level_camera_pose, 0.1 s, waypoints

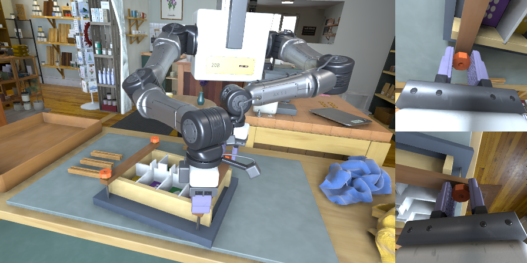R 25 335 403, 0 100 0, 4 0 -100, 26. L 112 334 619, 0 100 0, -94 0 35, 26. Base. Camera 454, 2 39 92, 100 -6 0
R506584351500600500504500400026 L528584405500600500406500535026 B500500500

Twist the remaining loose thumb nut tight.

R506583351500600500445500416017 L528583405500600500443500582017
